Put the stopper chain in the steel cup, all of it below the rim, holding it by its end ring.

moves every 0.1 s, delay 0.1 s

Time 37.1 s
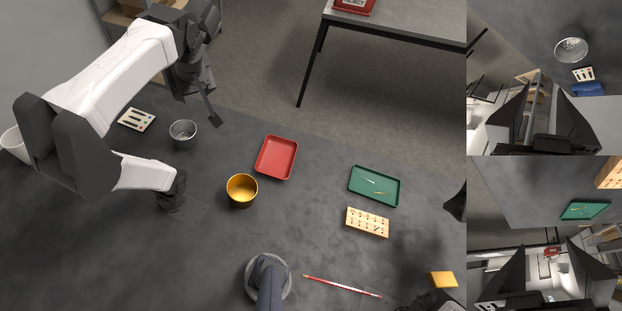C557 R628632305509573568401502511075 L477620374485586548405501469052

hold
hold
hold
hold
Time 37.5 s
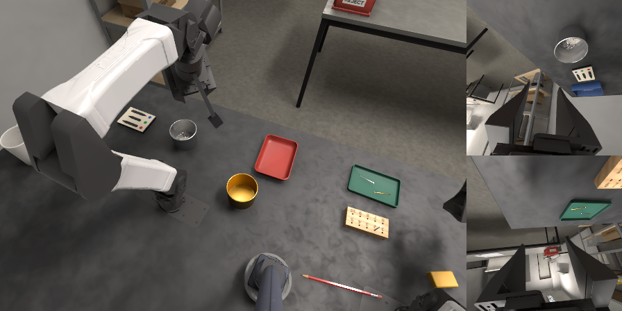C557 R628632305509573568401502511075 L477620374485586548405501469052

hold
hold
hold
hold
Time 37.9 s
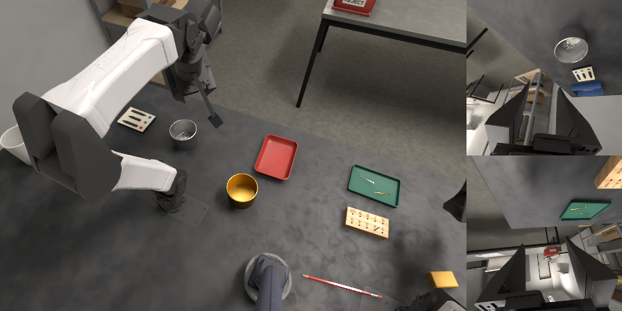C557 R628632305509573568401502511075 L477620374485586548405501469052

done
